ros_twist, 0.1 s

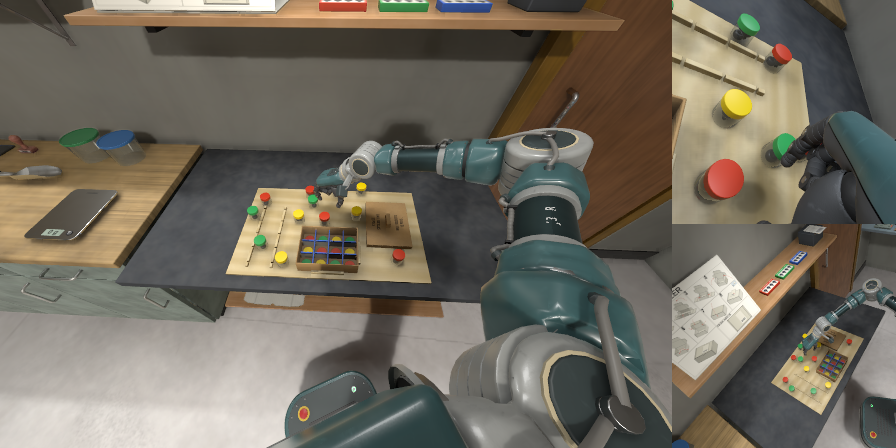R 607 -192 78, 6 -3 -100, 75 67 2, 34, tips 15 13 124, 15 81 125, 6 44 75, -10 40 66, -22 39 59. Base. Head -21 52. Camera 124 -31 609, 57 -22 -79, -36 -93 0

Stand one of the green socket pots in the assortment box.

twist: {linear: {x: 0.158, y: -0.117, z: -0.020}, angular: {x: -0.11, y: 0.00, z: -0.49}}
gripper: {position: 0.028}
thumb: {thumb_x: -0.001, thumb_y: 0.060, thumb_z: 0.000}
index: {index_x: 0.000, index_y: -0.066, index_z: 0.001}
middle: {middle_x: 0.000, middle_y: 0.000, middle_z: 0.000}
ring: {ring_x: 0.000, ring_y: 0.000, ring_z: 0.000}
little: {little_x: 0.000, little_y: 0.000, little_z: 0.000}
cmd_vel: {linear: {x: 0.000, y: 0.000}, angular: {z: 0.00}}
head: {pan: 0.00, tilt: 0.00}
